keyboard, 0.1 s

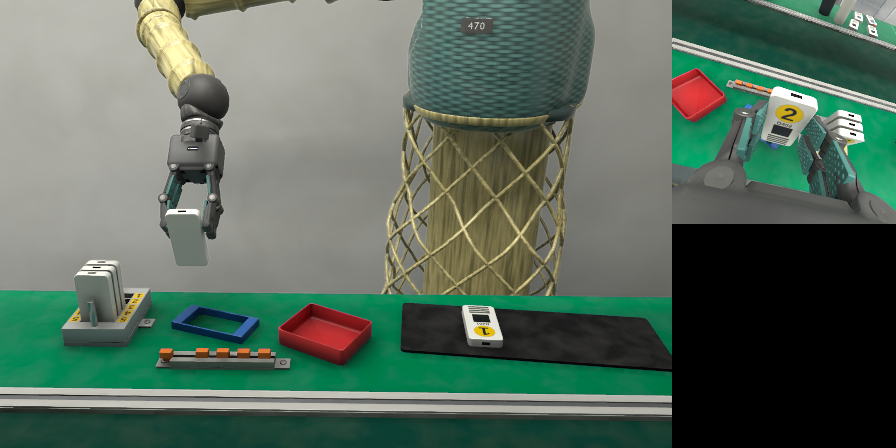R -227 350 870, -1 70 -71, -100 2 3, 50. Base. Camera 1257, 0 37 93, 100 0 0

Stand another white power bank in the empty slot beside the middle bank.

> a23 f2 w1 k3 x10
